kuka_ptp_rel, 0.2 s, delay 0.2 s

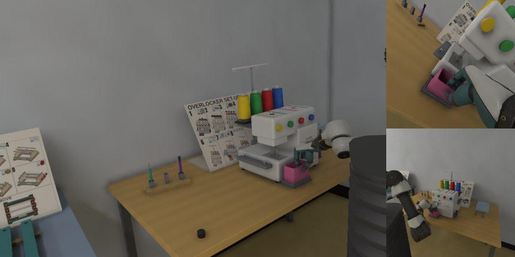R joints -31 26 126 -17 -57 55, 321 -364 793, 17 -10 -98, 86 -47 20, 0, tips 15 37 124, 23 52 125, 5 52 125, -9 41 58, -21 40 52. Torso joints 332. Base. Camera 198 782 1277, 45 -86 -25, -89 -43 -10

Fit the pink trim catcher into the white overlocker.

GRIP(15.9)
SET_thumb({thumb_x -0.1, thumb_y -1.9, thumb_z 0.9})
SET_index({index_x -0.2, index_y 5.1, index_z 0.0})
SET_middle({middle_x 1.0, middle_y 5.4, middle_z 0.9})
SET_ring({ring_x 0.2, ring_y -0.8, ring_z 4.5})
SET_little({little_x -0.2, little_y 0.1, little_z 2.9})
